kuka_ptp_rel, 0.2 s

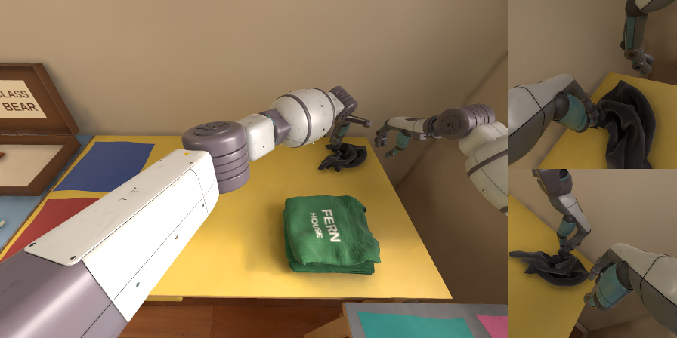R joints 58 57 -23 92 59 -56 3, 802 -479 834, 10 2 -99, 97 20 11, 32, tips 21 32 154, 30 84 155, 6 84 154. L joints 102 -13 -84 40 54 -50 30, 894 -337 788, -1 -1 -100, -87 50 0, 0, tips 20 -53 152, 30 -64 154, 6 -62 153. Torso joints 410. Base. Head 0 48. Camera 224 0 1359, 67 0 -74, 0 -100 0

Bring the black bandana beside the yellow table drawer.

L: PTP_REL {A1 -0.06, A2 0.12, A3 0.06, A4 0.02, A5 0.19, A6 0.63, A7 -1.20}
L: SET_thumb({thumb_x -2.0, thumb_y 10.7, thumb_z 2.8})
L: SET_index({index_x 1.0, index_y -8.8, index_z 3.0})
L: SET_middle({middle_x 0.3, middle_y -5.6, middle_z 1.9})
